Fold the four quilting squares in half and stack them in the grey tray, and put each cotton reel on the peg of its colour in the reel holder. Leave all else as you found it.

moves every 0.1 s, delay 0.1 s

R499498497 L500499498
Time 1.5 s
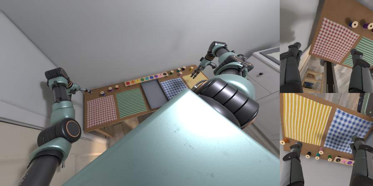C559 R626651397500600500421500438126t500425646i512574647m488574647e599573324 L391650331500600500579500562126t500575645i512426647m488426647e427595260 E462558

B497499495
B491497482
B482495465
B474493450
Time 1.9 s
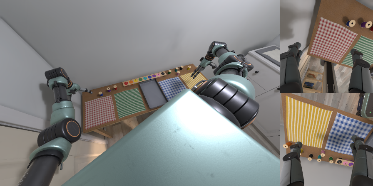C559 R627650396501600499421500438126t500425646i512574647m488574647e598573325 L392651331501600500579500562126t500575645i512426647m488426647e427595258 E462558

B469492440
B466491435
B466491435
B470492441
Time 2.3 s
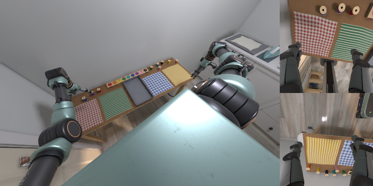C559 R626651396500600499421499438126t500425646i512574647m488574647e593573327 L391650331500600500579500562126t500575645i512426647m488426647e424595258 E462558

B477494453
B485496468
B493498485
hold
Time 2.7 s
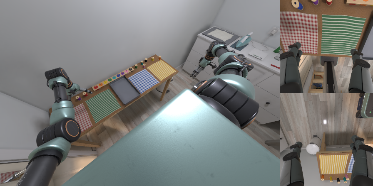C559 R625651397499600500421499438126t500425646i512574647m488574647e596573326 L390650331500600500579500562126t500575645i512426647m488426647e424594261 E462558

hold
hold
hold
hold
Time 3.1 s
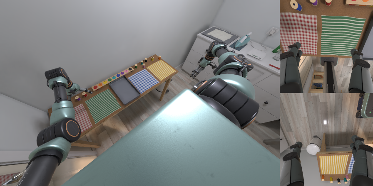C559 R626651396500600499421500438126t500425646i512574647m488574647e599573324 L391651331500600499579500562126t500575645i512426647m488426647e427594259 E462558

hold
hold
hold
hold
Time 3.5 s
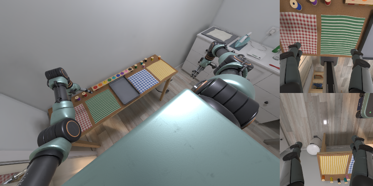C559 R626651397500600500421500438126t500425646i512574647m488574647e598573324 L391650331500600500579500562126t500575645i512426647m488426647e426595260 E462558

E501500
E516499
E544498
E578496
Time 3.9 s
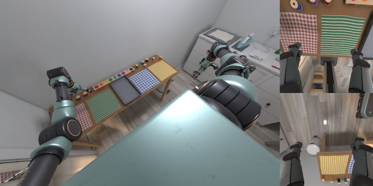C559 R632651392500600500419500441126t500425646i512574647m488574647e602573321 L394650335500600500581500559126t500575645i512426647m488426647e428595262 E464558

E603495
E613495
E602495
E574497
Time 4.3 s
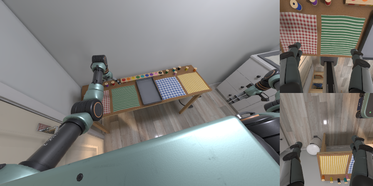C557 R686651323500600500402500479126t500425646i512574647m488574647e630573271 L446651369500600500598500521126t500575645i512426647m488426647e447595289 E489557

hold
hold
hold
hold
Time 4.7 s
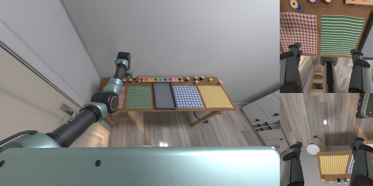C557 R701651285500600500400500499126t500425646i512574647m488574647e635573245 L474651376500600500600500501126t500575645i512426647m488426647e459595298 E500556

hold
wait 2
R495498503500501500500t500508500i500492500m500492500 L499499498500501500500t500492500i500509500m500509500
R491498508500502500500t500512500i500488500m500488500 L499499498500502500500t500488500i500512500m500512500
R488498511500503500500t500511500i500489500m500489500 L499499498500503500500t500489500i500511500m500511500
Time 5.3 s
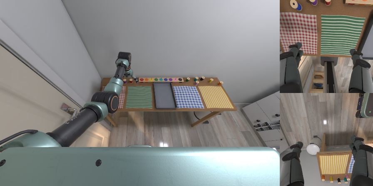C557 R700651286499600500400499500122t500430646i512569647m488569647e635574244 L474651376500600500600500500122t500571646i512431647m488431647e459595298 E500556

R487498512500504500500t500509499i500490499m500490499 L499499499500504500500t500491500i500511500m500511500
R485498515500505500500t500507500i500489500m500489500 L499500498500505500500t500493500i500511500m500511500
R483499518500505500500t500506500i500489500m500489500 L499500498500505500500t500494500i500511500m500511500
R482499520501505500500t500506500i500488500m500488500 L498499498500505500500t500494500i500511500m500511500
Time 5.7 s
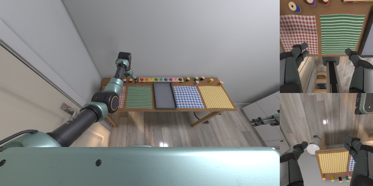C557 R695651293500600499400500506096t500441646i512555647m488555647e635574244 L474651376500600499600500494096t500559646i512445647m488445647e459595298 E500556

R480498522501506500500t500507500i500489500m500489500 L498499499500506500500t500494500i500511500m500511500
R478498523500507500500t500507500i500489500m500489500 L498500498500507499500t500493500i500511500m500511500
R476499525500507500500t500508500i500490500m500490500 L499499498500507499500t500492500i500511500m500511500
R475499526500507500500t500509500i500495500m500495500 L499499498500507500500t500491500i500505500m500505500
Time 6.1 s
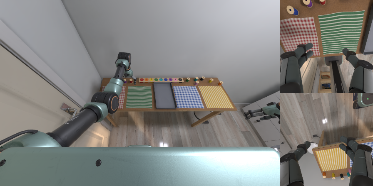C557 R686652303500600500401500516076t500449646i512542647m488542647e634577245 L474651376500600499599500484076t500551646i512458647m488458647e459595298 E500556

R474499527500508500500t500509500i500496500m500496500 L499500498501508500500t500491500i500504500m500504500
R472499528500508500500t500509500 L499500498501508500500t500491500
R470499528501509499500t500500499i500496500m500496500 L499500497500508500500t500503500
R469498528501509500500t500507499i500491499m500491499 L498499498500509500500t500496499i500507499m500507499
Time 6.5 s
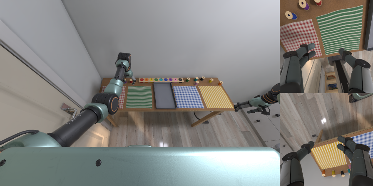C557 R675652316500600500404500527060t500460646i512537647m488537647e630583250 L474652376500600500596500473061t500541646i512463647m488463647e459596297 E500556

R468498529500509500500t500502500i500498500m500498500 L498499498500509500500i500501500m500501500
R466499529500509500500t500510499i500495499m500495499 L498499498500509500500t500494499i500503499m500503499
R465500528500510500500t500501500i500504500m500504500 L499500498500510500500t500497500i500498500m500498500
R464499526500510500500 L499500498500510500500i500498500m500498500
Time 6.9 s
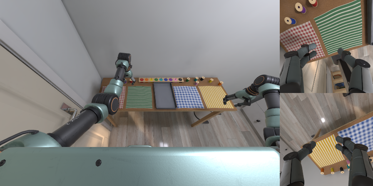C557 R661652329500600500409500541049t500465645i512532646m488532646e625590257 L474652375500600500591500459054t500538645i512466646m488466646e460597297 E500556

R463499526500510500500 L499500498500510500500
R462499524500510500500 L498499497500510500500
R460499523501511500500 L498500497500510499500
R460499520501511500500 L499500498500510499500
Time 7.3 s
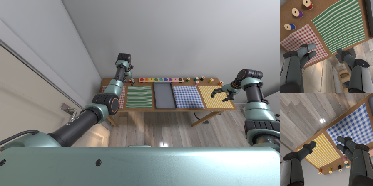C557 R645652341500600500416500555055t500464645i512535646m488535646e617596265 L474652375500600500584500446055t500537645i512464647m488464647e460597296 E500556

R459500519500511500500 L499500498500511500500
R458499518500510500500 L499499497500511500500
R457499517500510500500 L498500497500510500500
R456499516500511500500 L498500498500511500500
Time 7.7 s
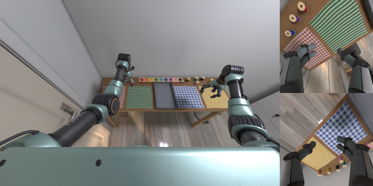C557 R627652349500600500426500568055t500463645i512535646m488535646e608602272 L474652374500600500574500433056t500537645i512464647m488464647e460598296 E500556

R455500516500511500500 L498500498500511500500
R456500516500510500500 L498499498500510500500
R454499516500510500500 L499500497500511500500
R454499515500510500500 L499500497500511500500
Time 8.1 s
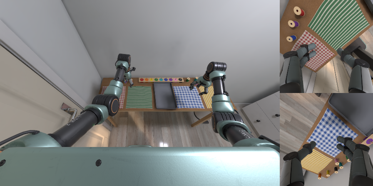C557 R605653358500600500440500580055t500463645i512535646m488535646e592608280 L474653374500600500560500420056t500537645i512464647m488464647e460598295 E500556

R454499514500510500500 L499499498500510500500
R454500513501510500500 L499499498501510499500
R454499512501510500500 L499499498501510499500
R454499511500510500500 L498500497500510500500
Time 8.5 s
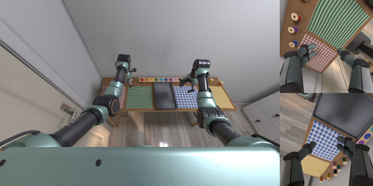C557 R588653363500600500451500587055t500463645i512535646m488535646e582610284 L474653374500600500549500413056t500537645i512464647m488464647e460599295 E500556

R454499511500510500500 L498500498500510500500
R455500510500510500500 L499500498500510500500
R456500509500509500500 L499500498500509500500
R458499508500509500500 L499499497500509500500
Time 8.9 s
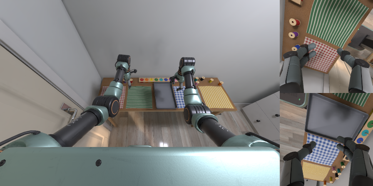C557 R569654368500600500465501594055t500463645i512535646m488535646e568610289 L474654373500600500535500406056t500537645i512464647m488464647e460599294 E500556

R458499506501509500500 L499499497500509500500
R460499505501508500500 L499499498500508500500
R461499504500507500500 L499500498500508500500
R464499503500507500500 L499500498500507500500
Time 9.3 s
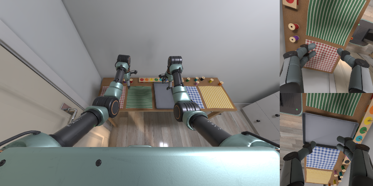C557 R551654371500600500478500597055t500463645i512535646m488535646e555607292 L473654373500600500523500403056t500537645i512464647m488464647e460600294 E500556

R465500503500507500500 L499500498500507500500
R466499502501507500500 L500499498500507500500
R469499501501506500500 L500499498500506500500
R472500500500505501500 L500499498500505500500
